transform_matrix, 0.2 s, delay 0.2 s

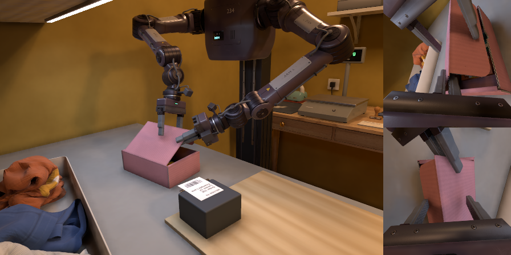R 504 37 146, 28 16 -94, 95 6 30, 80. L 523 113 137, 62 -67 -40, -57 -3 -82, 5. Base. Camera 1088 759 442, -66 -69 -29, -71 70 -4
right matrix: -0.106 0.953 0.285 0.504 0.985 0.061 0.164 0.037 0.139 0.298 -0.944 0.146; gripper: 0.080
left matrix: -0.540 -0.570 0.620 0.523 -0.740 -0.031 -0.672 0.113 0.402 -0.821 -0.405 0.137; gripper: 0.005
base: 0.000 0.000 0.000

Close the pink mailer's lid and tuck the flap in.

right matrix: -0.103 0.971 0.214 0.523 0.985 0.070 0.156 0.040 0.136 0.227 -0.964 0.125
left matrix: -0.565 -0.515 0.644 0.519 -0.740 -0.029 -0.672 0.115 0.365 -0.857 -0.365 0.124; gripper: 0.000
